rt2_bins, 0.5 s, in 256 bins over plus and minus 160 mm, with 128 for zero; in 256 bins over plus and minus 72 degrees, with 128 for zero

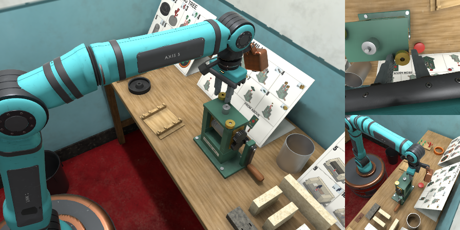R 748 -173 222, 0 -1 -100, 0 100 -1, 35. Camera 226 -553 800, 43 53 -73, 77 -64 0

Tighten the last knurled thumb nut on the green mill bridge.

0 128 129 128 129 128 232 173
